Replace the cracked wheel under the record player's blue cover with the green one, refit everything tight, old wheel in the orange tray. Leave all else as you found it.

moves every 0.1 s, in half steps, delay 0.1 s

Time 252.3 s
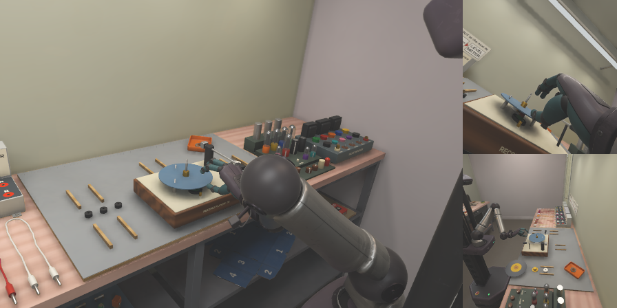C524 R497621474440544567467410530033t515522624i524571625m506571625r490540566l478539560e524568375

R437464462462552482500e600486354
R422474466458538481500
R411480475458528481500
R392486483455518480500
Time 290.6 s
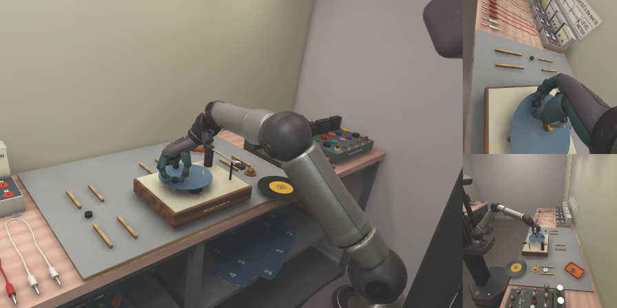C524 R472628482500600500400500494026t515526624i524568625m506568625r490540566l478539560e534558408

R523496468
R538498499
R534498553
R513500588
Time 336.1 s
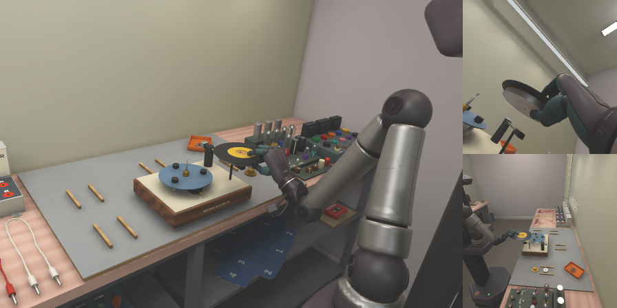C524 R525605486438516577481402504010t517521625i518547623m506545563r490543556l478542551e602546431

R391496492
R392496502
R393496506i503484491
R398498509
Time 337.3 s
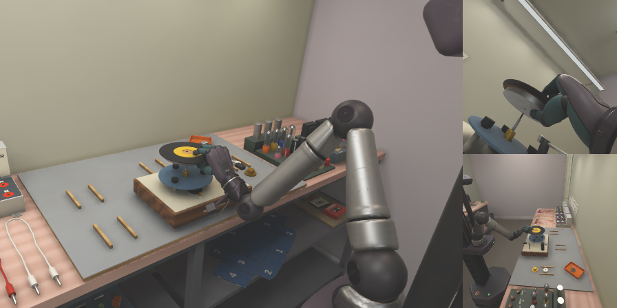C524 R487609488436515575481402504010t517522624i517548624m506546563r490543556l478542551e582559449

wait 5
Rt501535487
hold
Ri503484492
hold
hold
R504504499507500502500e499516514
R504512499510500502500
R504518499510500502500
R502518499507500502500
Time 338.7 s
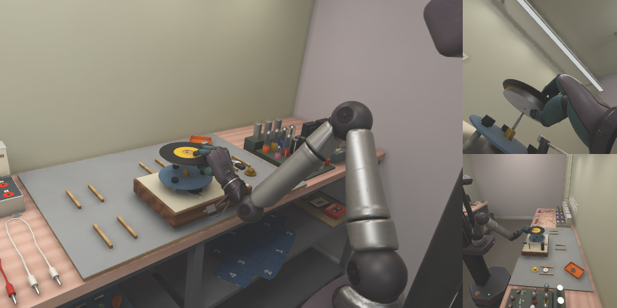C524 R487610488436514576481402502010t517522624i518548624m506546563r490543556l478542551e582561451

R503518497
R502518499
R502518499
R502518499i503485492
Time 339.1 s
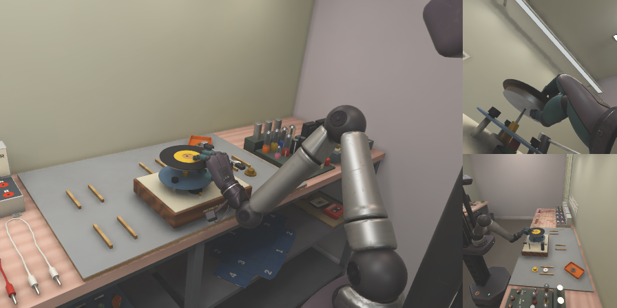C524 R487614488436512576481402499010t517522624i518548624m506546563r490543556l478542551e580564454

R502518499
R503518497
R503518500i503484492
R502516499t500535487
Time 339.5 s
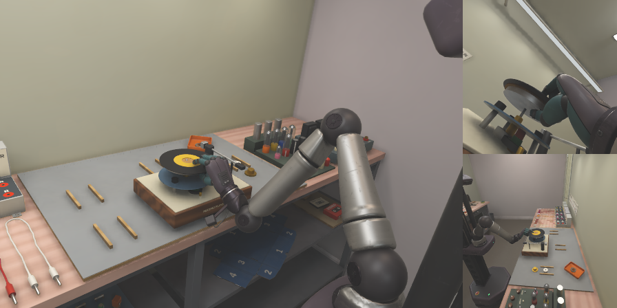C524 R487618488436512576481402499010t517522624i517548624m506546563r490543556l478542551e578567456

R503510500
hold
hold
hold
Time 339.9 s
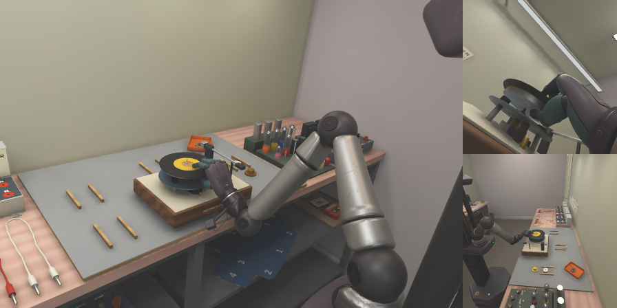C524 R487620488436511576481402499010t517522624i518548624m506546563r490543556l478542551e577569457

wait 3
R502500499497500500500
R500504500490500498500
R500508500486500493500
R501506502485502492500
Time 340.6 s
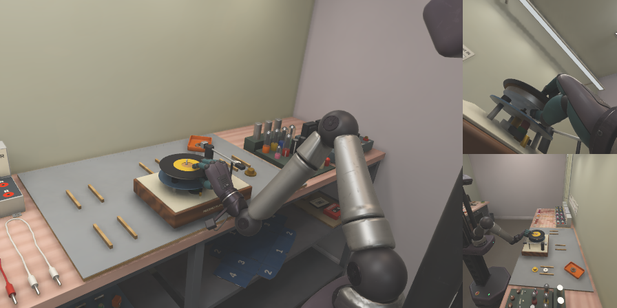C524 R487621488436515576480402502010t517522624i518548624m506546563r490543556l478542551e578569457

R500504503485502492500
R498502501487502490500t500527492i502488495
R498502501488502492500t500509498i501495498
Rt501498500i500500499r500500501
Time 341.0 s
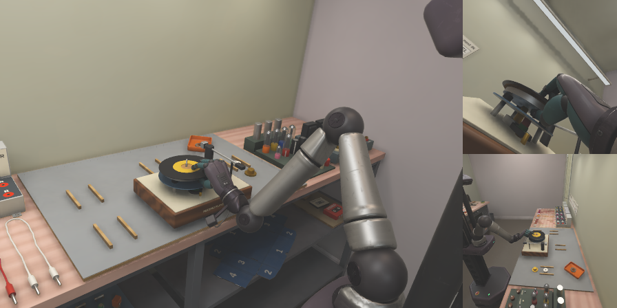C524 R487622489438525575475404511010t516523624i519550625m506546563r490543556l478542551e579566455

R502500499495502497500t500495500i498501499
R502500499496500495500t500494500i499502499
R502500499496500495500t499493500i497517500m500499505r500499502l500499503
R502500499496500495500t499494500i497519500m500499504r500497504
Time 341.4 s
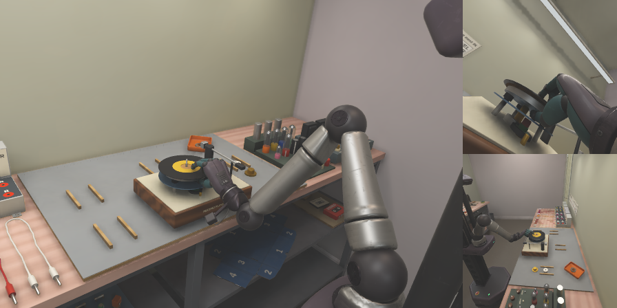C524 R486623489439529574472405514014t517520624i517553624m506545563r490543557l478542551e580564453

R503500500496502495500t498495501i498513501m500499507r500499504l501498506
Rm500501504r500497504l500499503
R503502500496500498500m500499506r500498503
R504500499495500497500r500499503l500500502
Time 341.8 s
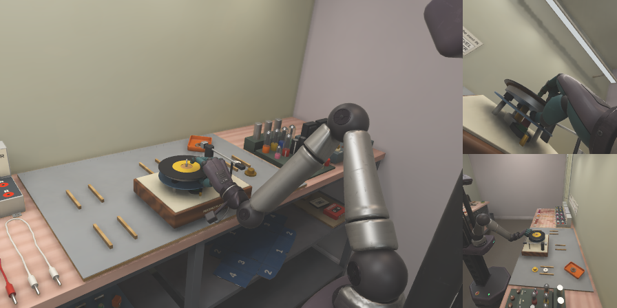C524 R486623489441531574470406516024t516519625i515570625m506545570r490540562l478540556e581562452

R509500492493500495500m500499503r500500502
R514500483492502494500e514484486
R519500476492502494500t499496499r500501501l501500502e514482486
R522500474494502492500r500501501e514482483
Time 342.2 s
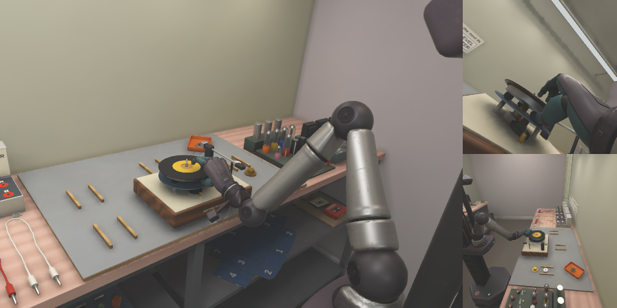C524 R488623487442536573468407520023t515519625i515570625m506543573r490539565l478540558e582560450

R527500470e513480481
R531500466497500497500t500496500
R538498458
R543492451t500496501
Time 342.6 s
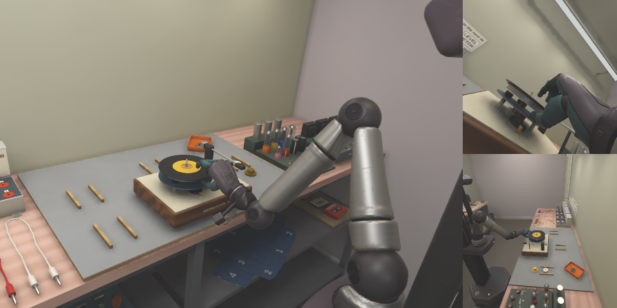C524 R492623482443540572465409523023t514519624i515570625m506543574r490540566l479540559e585557447

R544480450497500497500
R541466453493502495500t501501501
R530446464489502491500t501507500
R520436478487502490500t501508500
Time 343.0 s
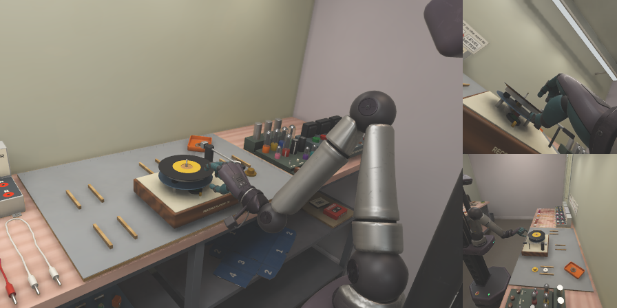C524 R499620474444542571463410525025t514516625i515570625m506543574r490540566l479540559e588550439

R509448489489502491500
R505472493t500503500
hold
hold
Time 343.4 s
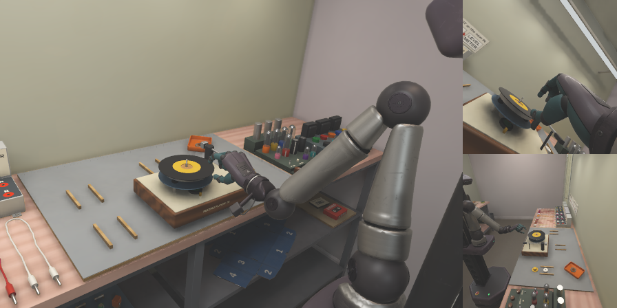C524 R501612472447549569459414530019t515523625i515570625m506543574r490540566l479540559e593540419

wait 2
Rt500497500i500505501
Rt499486502i499517502
Rt500474501i500528500
Rt500470498i500528497m500500501
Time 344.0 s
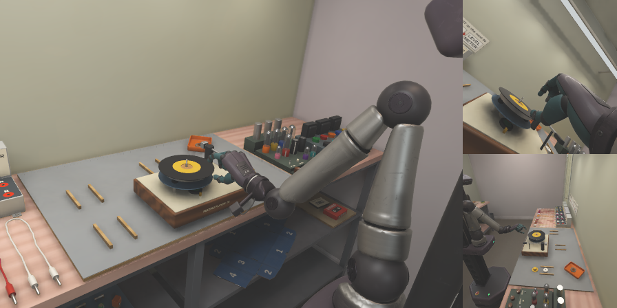C524 R501612472447549569459414530027t515519625i515577627m506543574r490540566l479540559e593540418

Rt501479496
hold
Rt500496499
hold
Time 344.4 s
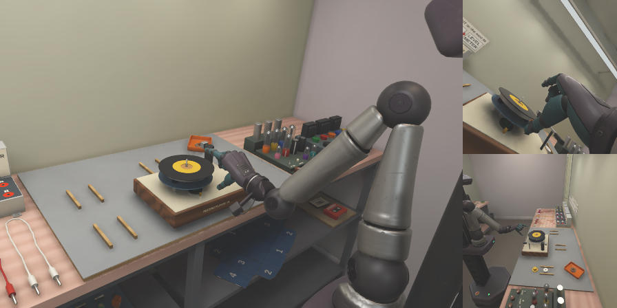C524 R501612472447549569459414530070t515489623i515605624m506543575r490540566l479540559e593540418

hold
hold
R527488514490500498500t500510502i500491502
R553478529481500493500t500512501i500483498
R580468545468500487500t500513500i500485496
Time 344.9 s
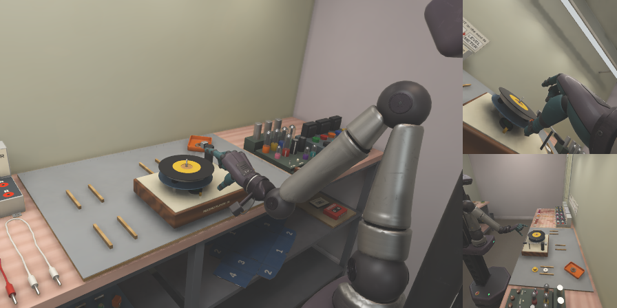C524 R501612472447550569459414531068t515490624i515603624m506543575r490540566l479540559e593539417

R592468551463502484500t500510496i500488488
R592472564461504481500t500510490i501489485e456496344
R580478577462506480500t500512484i500496493e477502428
R566484588463504481500t500507489i501497494
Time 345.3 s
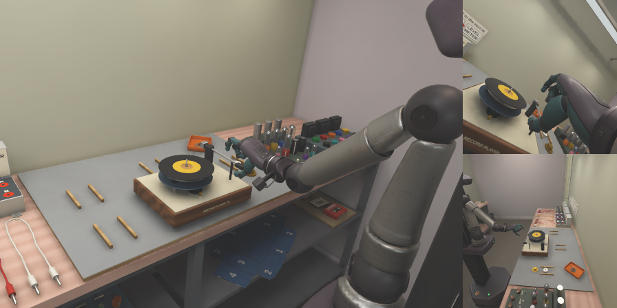C524 R515607480452566557452425546040t515507620i515581613m506543575r490540566l479540559e590535385

R553492594466504481500t500505492
R537500594473502483500t500502500i501497499m500500499
R519506588479502484500t500509498i501492497m500500497r500500498l500500498
R506510586483500486500t500501499i500500499m500501500r500500501l500499500
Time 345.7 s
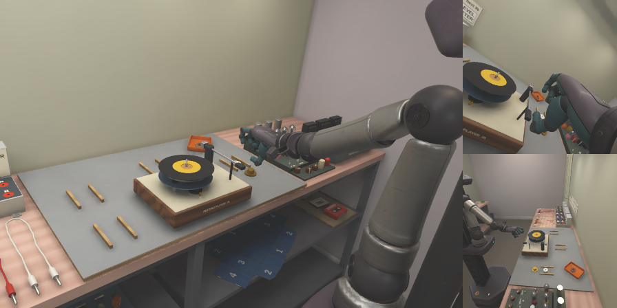C524 R525606495461581543446442561030t516516608i516577608m506543574r490540566l479540559e591535389

R502510584483500486500m500500501r500500501
R501510585486500486500i499504501l500500501e510514590
R499510587486500486500e487516581
R498512585486502486500
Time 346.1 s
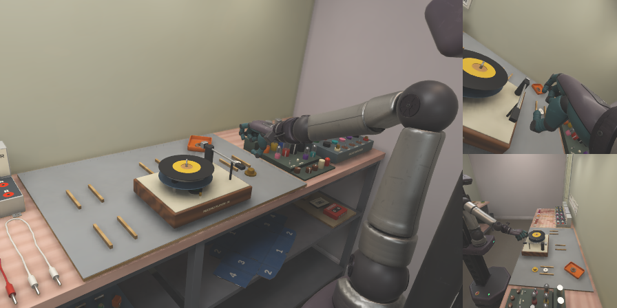C524 R526608510469588534441453566028t516517607i516577607m506543574r490540566l479539559e595536405

R496514589482500484500
R497518615478500480500
R499524642472500476500
R499534655473502473500e394582638
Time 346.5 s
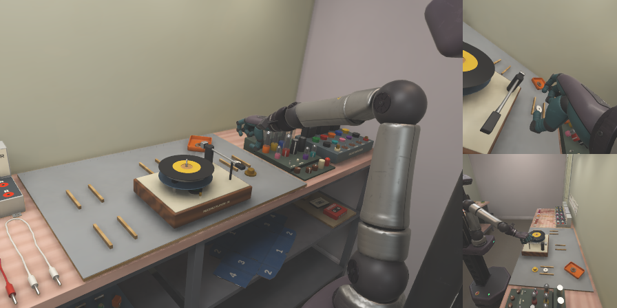C524 R525611526477594525437466570028t516517607i516577607m506543574r490540566l478539559e588540420

R499544652474504475500e384606639
R495558632479502478500e392622627
R493576613483500483500e421632618
R493594594488500486500e449634605
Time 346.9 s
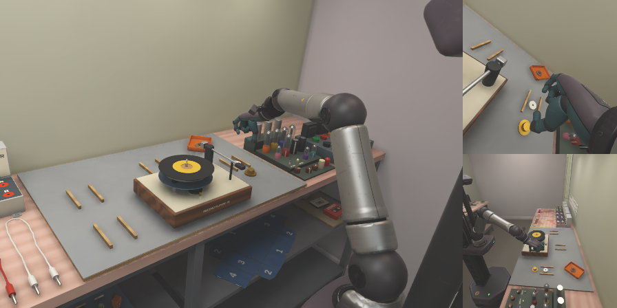C524 R525619551491599508435488575028t516517607i516577607m506543574r490540566l478539559e570557443

R495606582492500491500e469634594
R497602568495500494500
R496588555496500495500
R498556535
